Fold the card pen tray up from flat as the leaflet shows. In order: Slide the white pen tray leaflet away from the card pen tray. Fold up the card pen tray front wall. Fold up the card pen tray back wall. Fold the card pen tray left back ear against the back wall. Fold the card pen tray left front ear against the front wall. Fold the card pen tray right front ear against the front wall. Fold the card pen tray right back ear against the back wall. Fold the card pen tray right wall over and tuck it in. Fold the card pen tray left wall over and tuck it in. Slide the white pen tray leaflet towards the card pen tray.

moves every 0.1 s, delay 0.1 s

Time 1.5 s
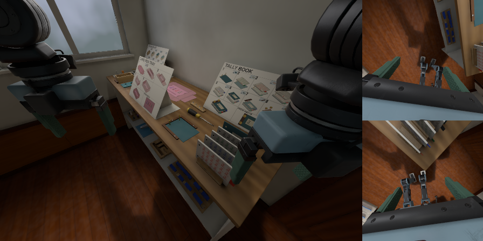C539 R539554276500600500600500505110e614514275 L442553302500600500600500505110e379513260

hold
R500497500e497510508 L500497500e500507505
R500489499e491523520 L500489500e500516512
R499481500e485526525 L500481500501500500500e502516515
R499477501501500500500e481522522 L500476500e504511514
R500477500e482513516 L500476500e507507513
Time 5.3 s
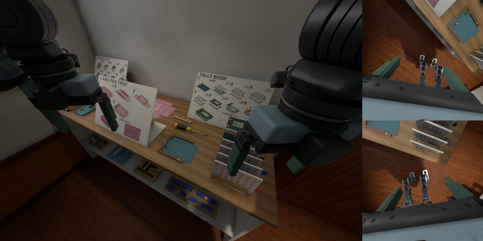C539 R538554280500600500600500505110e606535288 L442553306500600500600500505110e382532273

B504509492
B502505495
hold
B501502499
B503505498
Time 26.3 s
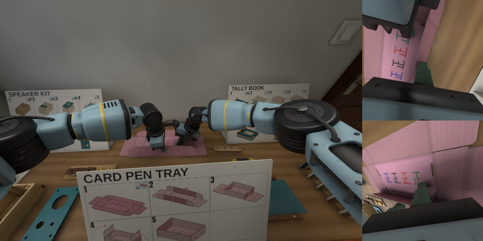C539 R496624353456590499590544505000e567545301 L478618339513599506505506400000e410548290

L499480495
R499509496 L498482499
R499502496 L492490505499500502500
R499494496 L484498510497500504500e504494502
R499486497e499488501 L475501516496499507500
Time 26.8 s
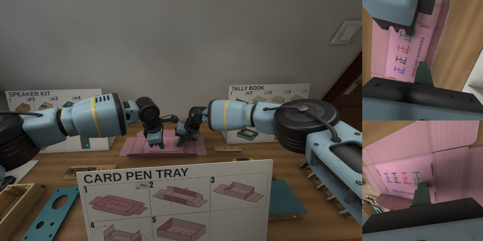C539 R496623352457590498590543505000e568544301 L476611338511599506505506400000e409544289

R499480499 L469503520496499508500
R500486500 L468509521497500507500
L471517520497500505500
L479520516
L487518511500500501500
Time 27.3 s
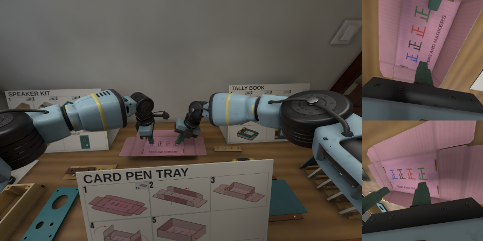C539 R496617351457590498590543505000e568540300 L460616349500600500506500400000e412547290

L493511506
hold
hold
hold
L498507505500503500500
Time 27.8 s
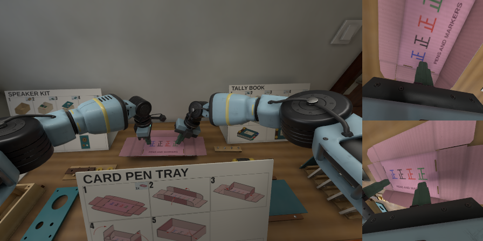C539 R496617351457590498590543505000e568540300 L458620351500600500506500400000e413549290

L497514508500505500500
L498517506500504500500
R499500498 L500516502500502500500
R497500490500501499500 L504510497
R494500481500502497500 L507505493
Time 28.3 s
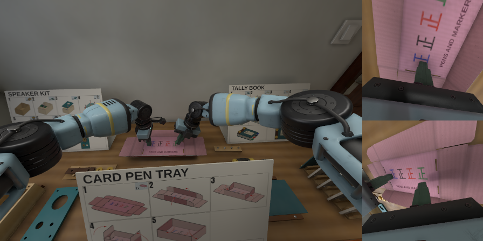C539 R495617350457590498590543505000e568539300 L457625353500600500500500400000e415553291

R491500472500503496500 L510505490e499498500
R490500466500503495500 L510505489e499497500
R491500468500503496500 L510505487
R493500475500502497500 L509505487
R496501486500501498500 L508505488
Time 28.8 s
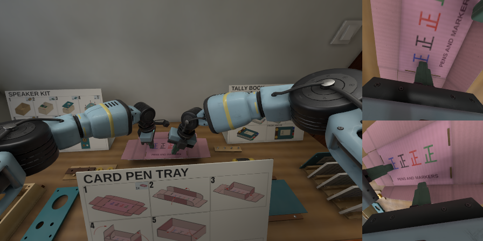C539 R490617334464593500593536500000e566528299 L462625348499600501500501400000e414551291

L507505487
L505505485
L504505485
L503505485
L502505484
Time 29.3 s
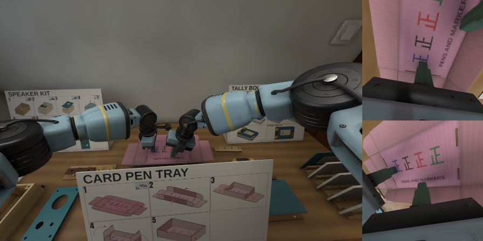C539 R490617333465594500594535500000e565527299 L464625342500600501500501400000e411551289

R500500500 L502505484
L501505485
L501505485
L502505484
L502505484e496498499
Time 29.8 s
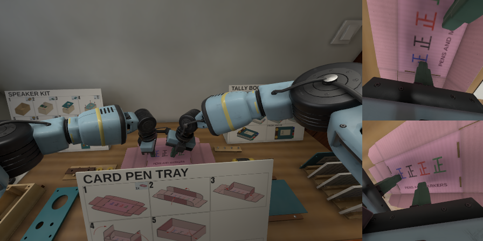C539 R490617333465593500593535500000e566527299 L465625335500600501500501400000e407550288

R499500500 L501504485
R494500500 L500497490
R488500500 L500488496
R485500500 L500480505500500500500
R487500500 L500481512501500500500
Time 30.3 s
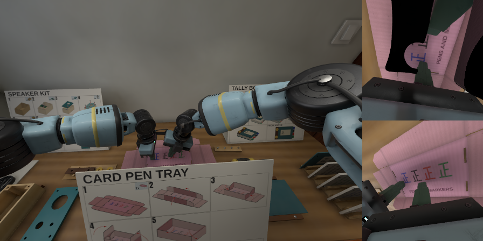C539 R486617333465594500594535500000e562528299 L466621332500600500500500400000e405547288

R492501500 L500489525504500500500
L500496537506500500500
L501500546506500500500e524501508
R500500500 L501500548507500500500
L500499545507500500500
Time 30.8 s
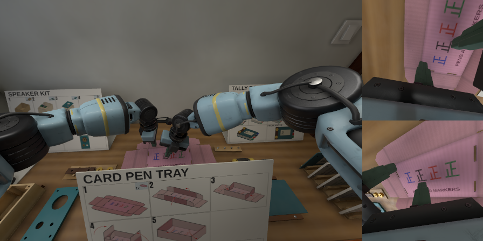C539 R484617333464593500593536500000e560528299 L466618352500600509500509400000e415547291

L499500539506500500500
L500501531505500500500
L500501523504500500500
L500500513
hold
